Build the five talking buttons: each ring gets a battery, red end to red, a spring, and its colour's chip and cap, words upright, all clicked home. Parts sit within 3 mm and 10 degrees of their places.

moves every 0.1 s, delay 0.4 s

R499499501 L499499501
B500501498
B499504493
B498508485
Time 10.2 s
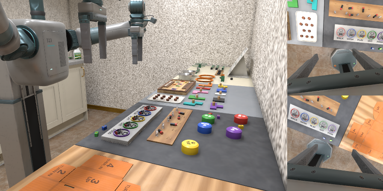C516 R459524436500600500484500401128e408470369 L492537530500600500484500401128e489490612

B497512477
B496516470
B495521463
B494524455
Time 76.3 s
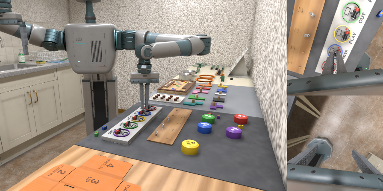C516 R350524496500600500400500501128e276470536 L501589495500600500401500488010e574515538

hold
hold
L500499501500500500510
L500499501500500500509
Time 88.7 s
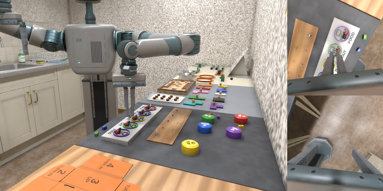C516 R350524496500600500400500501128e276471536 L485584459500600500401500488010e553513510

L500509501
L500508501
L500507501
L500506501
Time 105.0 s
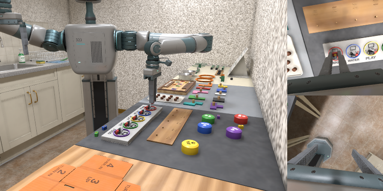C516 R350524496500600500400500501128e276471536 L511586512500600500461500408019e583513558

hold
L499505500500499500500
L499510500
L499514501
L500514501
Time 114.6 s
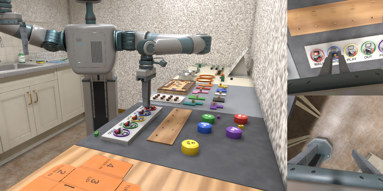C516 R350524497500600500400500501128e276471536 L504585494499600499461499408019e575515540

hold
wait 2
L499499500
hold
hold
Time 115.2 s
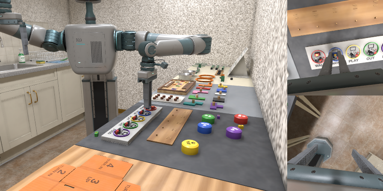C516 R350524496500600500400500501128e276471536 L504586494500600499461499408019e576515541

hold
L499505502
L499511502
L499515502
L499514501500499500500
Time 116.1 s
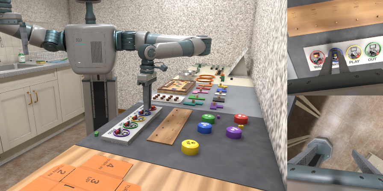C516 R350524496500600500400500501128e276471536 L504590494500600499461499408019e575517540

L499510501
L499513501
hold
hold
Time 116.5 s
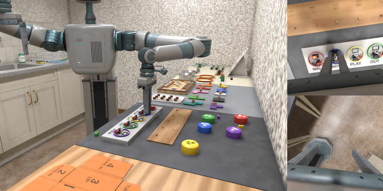C516 R350524496500600500400500501128e276471536 L504593494500600499462499408019e575518540

L499509501
L499505501
L499501501
L499498501
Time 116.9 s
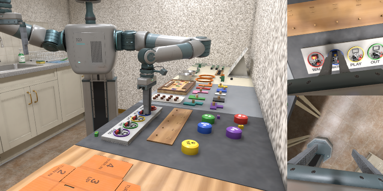C516 R349524497500600500400500501128e276471536 L504594494500600499462499408019e575518540

hold
L499497501
hold
hold
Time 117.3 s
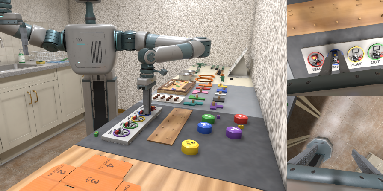C516 R350524496500600500400500501128e276471536 L504594494500600500462500408019e575518540

L499499501
hold
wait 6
L500499501500500500510
L500499501500500500509
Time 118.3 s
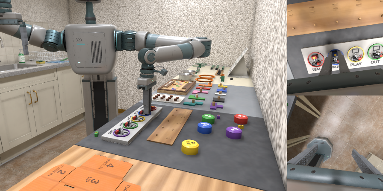C516 R350524496500600500400500501128e276471536 L504594494500600499462499408019e575518540

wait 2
L500497501
L499488501
L502479500501498500504
L514473496501490500500
L530473491500479500500
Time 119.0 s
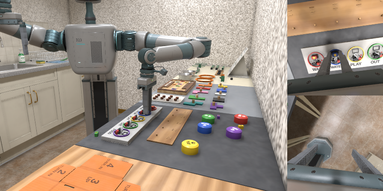C516 R350524496500600500400500501128e276471536 L504594494500600500462500408028e575518540

L548478485500469500500
L561483481500462499500
L568488478500459500500
L570492477500458499500
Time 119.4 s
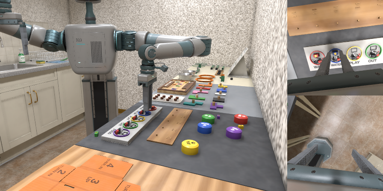C516 R349524496500600500400500501128e276471536 L506587493500600500468500405032e577515543

L570495477500458499500
L570497477500458499500e505495512
L571498477499458499500
L571499477499458499500
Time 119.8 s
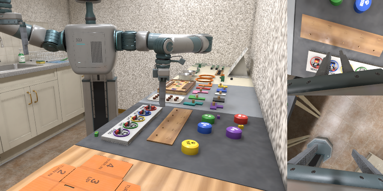C516 R350524497500600500400500501128e276471536 L524582487500600500506501400032e580514551

L571501477499458499500
L570502477500459499500
L570504476500459498500
L569506476500459498500
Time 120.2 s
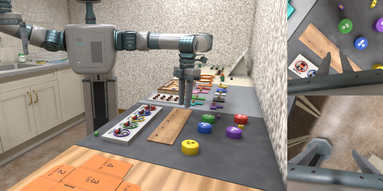C516 R350524496500600500400500501128e276471536 L552580478499600501559501419032e583512557

L566508478499460498500
L560510480499464498500
L551512484499470498500
L540513486500478498500
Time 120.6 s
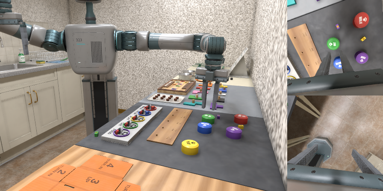C516 R350524496500600500400500501128e276471536 L574581471498600501588502452032e582513555

L527513491500487498500
L515512494
hold
L501503499
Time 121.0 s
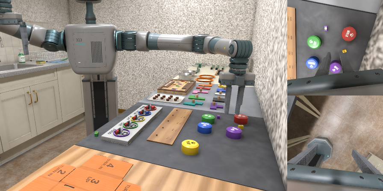C516 R350524496500600500400500501128e276471536 L597585463498600501600502499032e578515545

hold
hold
hold
hold
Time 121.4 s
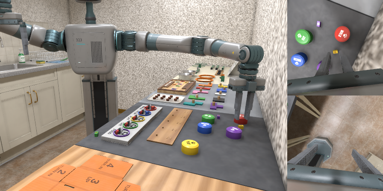C516 R350524496500600500400500501128e276471536 L603589461499600501600500507032e576517542

hold
L498498501
L498497501
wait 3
L499506501
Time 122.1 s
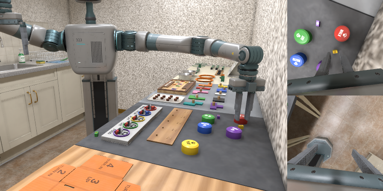C516 R350524496500600500400500501128e276471536 L603590461500600501600500506032e576517542

L500513501e497502497
L500518501
L500518501
L499515501
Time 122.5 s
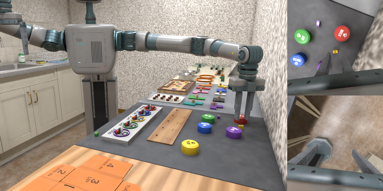C516 R350524496500600500400500501128e276471536 L603590461500600501600500506032e576517542

L499510502
L499505501
hold
L499500501
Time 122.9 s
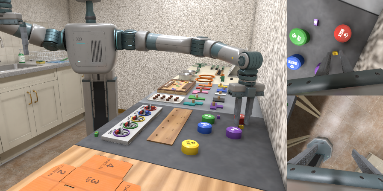C516 R350524496500600500400500501128e276470536 L603596461500600501600500506032e575518541

hold
L499499501500500500468
hold
hold
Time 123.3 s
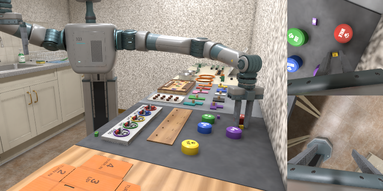C516 R350524496500600500400500501128e276470536 L603598461500600501600500506032e575519541

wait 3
L499493501499500500500
L497487502499499500500
L485479503499494500500
L469474505499489500500
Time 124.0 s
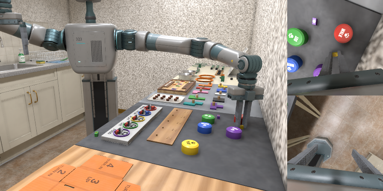C516 R350524496500600500400500501128e276470536 L603598461500600501600500506019e575519540

L450473508499484500500
L436476511500480500500
L427480512500478501500
L423483512501477501500
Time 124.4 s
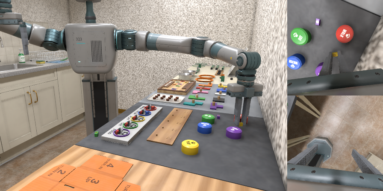C516 R350524496500600500400500501128e276470536 L599593461500600499599500512019e577517544

L423486512501477501500
L422489512501477501500
L422491512500477501500e496497489
L422492512500477502500
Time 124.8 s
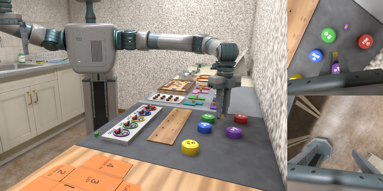C516 R350524497500600500400500501128e276470536 L579586464501600499594499533019e580515550

L422492512500477502500
L422494513501477501500
L421496512501477501500
L422498512501478501500
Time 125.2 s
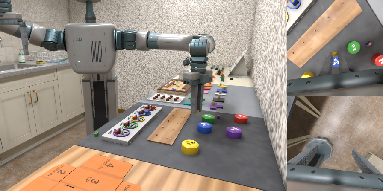C516 R350524496500600500400500501128e276470536 L553583468502600499582499558019e580514550

L426500512500479501500e480504464
L432503512500480501500e478502463
L442506510500483501500e479503467
L453508508501487501500e479507470
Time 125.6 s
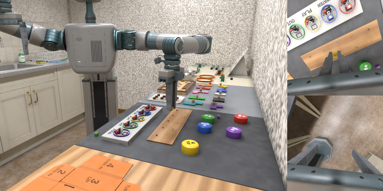C516 R350524496500600500400500501128e276470536 L523581472501600499560500580019e575515539

L467509505
L480511504500496500500
L491508503
hold
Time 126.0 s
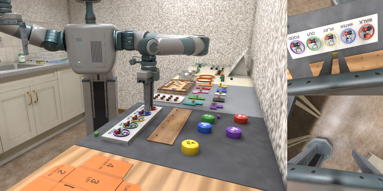C516 R349524496500600500400500501128e276471536 L503583475501600499543500590019e570516530

hold
hold
hold
hold
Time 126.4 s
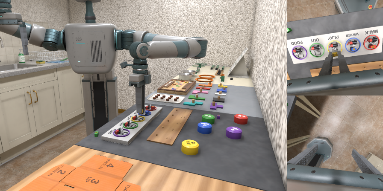C516 R350524496500600500400500501128e276470536 L496586476501600500539500592019e566518525

hold
L501500501
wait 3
L500505501
L500510501500501500500
L500514501
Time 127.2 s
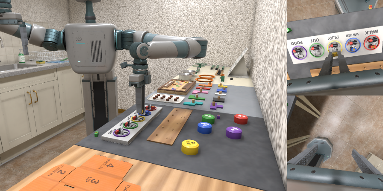C516 R350524496500600500400500501128e276470536 L496586476501600500539500592019e566518525

L500514501
L500512501
L500509501
L500508501
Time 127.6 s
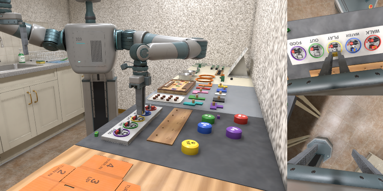C516 R350524496500600500400500501128e276470536 L496588476501600500539500592019e566519525

L500508501
L500510501
L500513501
L500513501
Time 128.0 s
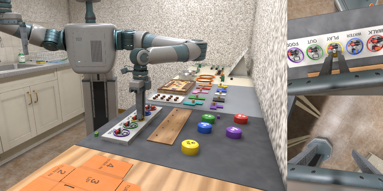C516 R350524496500600500400500501128e276470536 L496593476501600500540500592019e566521525

hold
L501509501
L501505501
L501501501
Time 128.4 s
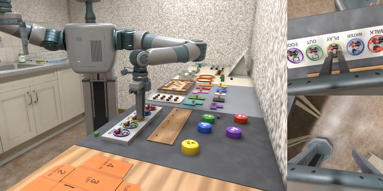C516 R349524497500600500400500501128e276470536 L496594476501600499539501592019e565522525

L501498501
hold
hold
hold
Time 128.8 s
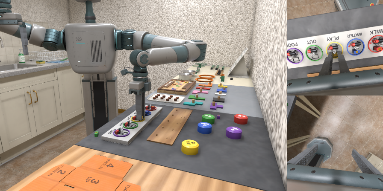C516 R349524497500600500400500501128e276470536 L496594476501600500540500592019e565522525

L500497501500500500510
L500497501500500500509
hold
L500499501
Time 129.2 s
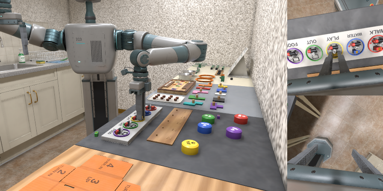C516 R350524496500600500400500501128e276470536 L496594476500600500540500592019e566522525

L500494501
L500485501
L493476496500498500504
L482473488500494500500
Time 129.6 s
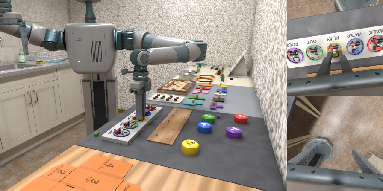C516 R350524496500600500400500501128e276470536 L496593476500600500539500592028e566522525

L466476478500491500500e472490465
L452482467500488500500
L442489461500486500500
L438495458500485500500
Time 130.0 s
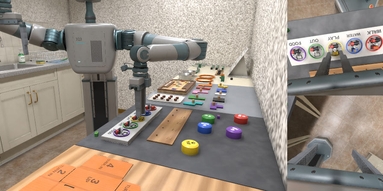C516 R350524497500600500400500501128e276470536 L494587475500600500537500593032e564520523

L438500459500486500500
L442504462499486500500
L449508466499488500500
L458512472499489500500
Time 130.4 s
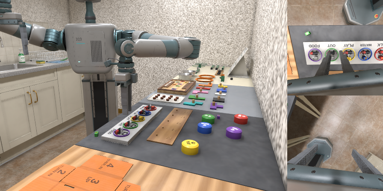C516 R349524496500600500400500501128e276470536 L476582462500600500522499598032e548518506

L469514479499492501500
L481515487
L491512494
hold
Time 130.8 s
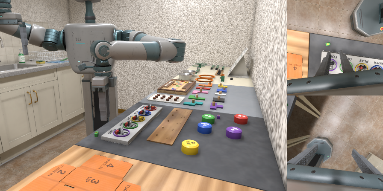C516 R349524496500600500400500501128e276470536 L457585449501600501507499600032e529520494

L500502500499500500500
hold
hold
hold
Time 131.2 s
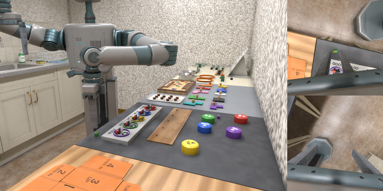C516 R349524496500600500400500501128e275470536 L452589445500600500503500600032e524523491

L501506502
L501513502
L501519502e498507500
L501519501e499508501
L501515501
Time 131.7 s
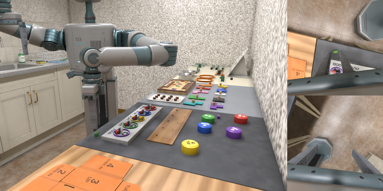C516 R349524496500600500400500501128e275470536 L452590445500600500503500600032e524523491

L501510501500499500500
L500506501
hold
hold
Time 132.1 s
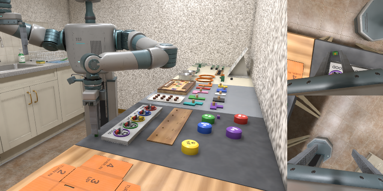C516 R349524496500600500400500501128e275470536 L452596445500600500503500600032e524526492

hold
L501499501500500500468
hold
hold
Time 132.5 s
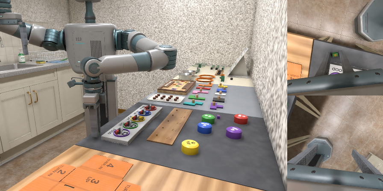C516 R349524496500600500400500501128e275470536 L452598445500600500502500600032e523527492

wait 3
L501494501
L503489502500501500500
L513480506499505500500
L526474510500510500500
